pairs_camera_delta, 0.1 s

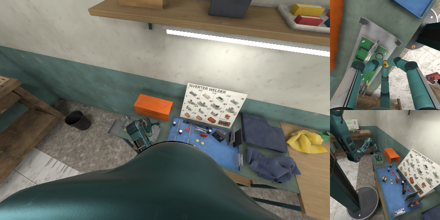R -129 160 789, 0 53 85, -35 79 -50, 12, tips 0 -14 152, 13 7 152, -11 7 151. Base. Camera 852, 0 -54 -84

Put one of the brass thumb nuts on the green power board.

position x=+0 y=+16 z=+25 rotation rx=+0.3 ry=-0.1 rz=+0.3 grip=-12 thumb thumb_x=+0 thumb_y=+18 thumb_z=-10 index index_x=-22 index_y=-15 index_z=-15 middle middle_x=+20 middle_y=-11 middle_z=-13 | base forward=+0 left=+0 turn_left=+0.0
